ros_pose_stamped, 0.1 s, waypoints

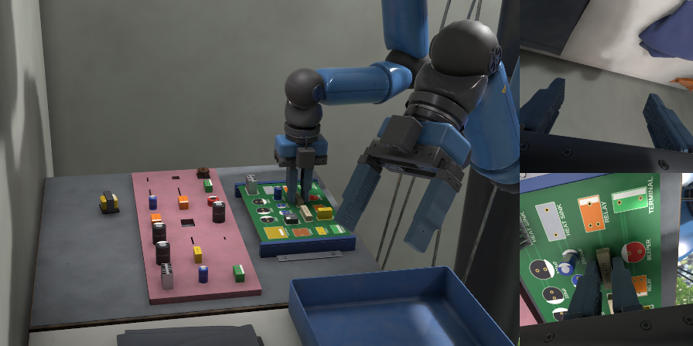R 290 -182 41, 0 0 -100, -93 37 0, 17. L 607 379 315, 65 20 -73, -7 98 20, 94. Base. Camera 1129 908 700, -52 -75 -41, -83 55 3
right_pose: {position: {x: 0.2901, y: -0.1816, z: 0.0414}, orientation: {x: 0.562, y: -0.827, z: 0.001, w: 0.001}}
right_gripper: {position: 0.0170}
left_pose: {position: {x: 0.6067, y: 0.3793, z: 0.3147}, orientation: {x: 0.001, y: 0.931, z: 0.108, w: 0.349}}
left_gripper: {position: 0.0940}
base: {forward: 0.0000, left: 0.0000, turn_left: 0.000}

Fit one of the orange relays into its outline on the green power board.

right_pose: {position: {x: 0.2901, y: -0.1816, z: 0.0602}, orientation: {x: 0.565, y: -0.825, z: -0.002, w: 0.002}}
left_pose: {position: {x: 0.6064, y: 0.3794, z: 0.3142}, orientation: {x: 0.001, y: 0.931, z: 0.107, w: 0.350}}
base: {forward: 0.0004, left: -0.0002, turn_left: 0.000}
